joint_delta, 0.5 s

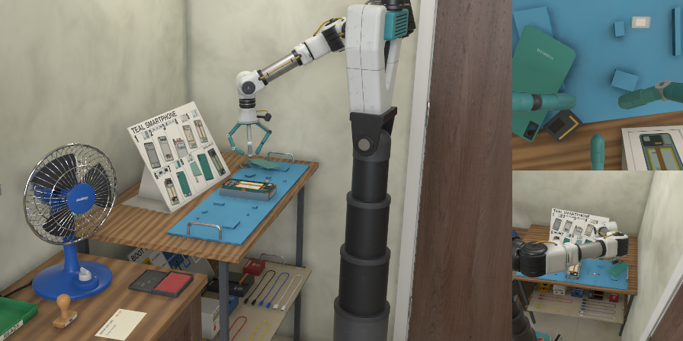R joints 73 49 -105 79 85 -63 -27, 579 -396 54, -5 0 -100, 51 86 -3, 48, tips 0 -31 168, 26 15 168, -26 15 168. Torso joints 547. Base. Camera -507 1681 809, 43 -84 -32, -89 -46 1

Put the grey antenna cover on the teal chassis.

R484420539263571475835501t500501500i500500500m500500500 B500500500
